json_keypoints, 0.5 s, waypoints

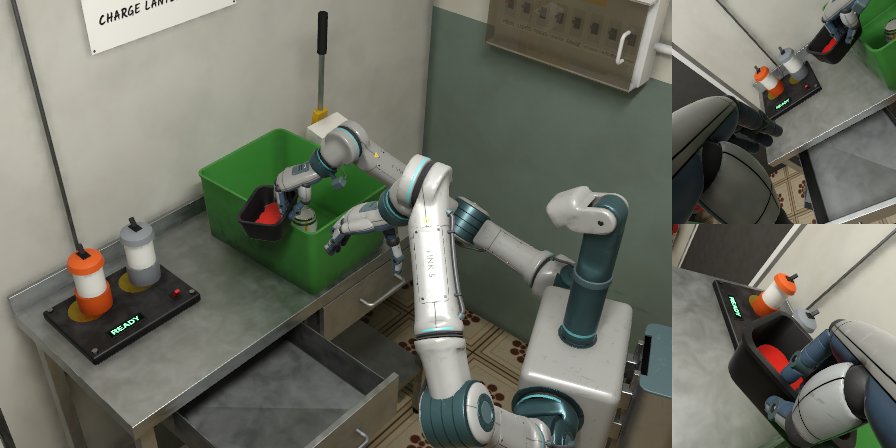R 697 -155 1171, 12 1 -99, 93 34 11, 0, tips 18 44 121, 23 59 122, 1 53 123, -12 52 119, -27 53 107. L 417 116 1346, 0 0 -100, -98 21 0, 93, tips 15 10 122, 21 -103 119, 4 -105 123, -13 -106 119, -28 -102 98. Camera 72 1112 2205, 30 -74 -60, -93 -37 0
{"right": {"points": [682.8, -156.1, 1290.0, 687.5, -157.9, 1169.7, 706.1, -151.1, 1172.0], "thumb": [17.6, 44.0, 120.5], "index": [23.0, 58.8, 122.1], "middle": [1.3, 52.5, 122.6], "ring": [-12.4, 52.5, 119.3], "little": [-27.4, 53.4, 106.9]}, "left": {"points": [416.9, 116.3, 1465.6, 361.6, 128.1, 1345.6, 472.2, 104.4, 1345.7], "thumb": [15.0, 9.7, 122.0], "index": [21.3, -103.4, 119.1], "middle": [4.0, -104.9, 122.9], "ring": [-12.6, -105.6, 119.4], "little": [-28.3, -101.5, 98.4]}}

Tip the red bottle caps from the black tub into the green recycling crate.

{"right": {"points": [661.0, -271.6, 1321.1, 662.2, -279.3, 1200.9, 680.4, -271.2, 1202.2], "thumb": [15.6, 72.0, 103.5], "index": [20.6, 41.7, 116.0], "middle": [5.2, 37.5, 114.7], "ring": [-12.4, 52.7, 119.4], "little": [-27.3, 53.3, 107.2]}, "left": {"points": [416.9, 116.1, 1465.5, 361.6, 127.9, 1345.5, 472.2, 104.2, 1345.5]}}
